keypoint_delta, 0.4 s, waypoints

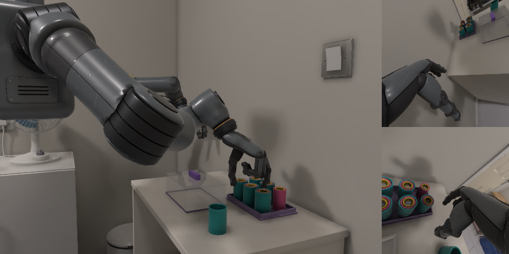R 150 217 733, 0 100 1, 94 0 -34, 41, tips 16 7 124, 27 85 125, 6 44 74, -13 40 66. L -5 169 1293, -1 100 0, -86 -1 51, 96, tips 17 13 122, 29 -106 123, 6 -107 125, -18 -107 121. Camera 319, 0 10 99, 100 -1 0

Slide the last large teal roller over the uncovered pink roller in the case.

R418512438490499491504500508t500500500i500500500m500500500r500500501 L500500500
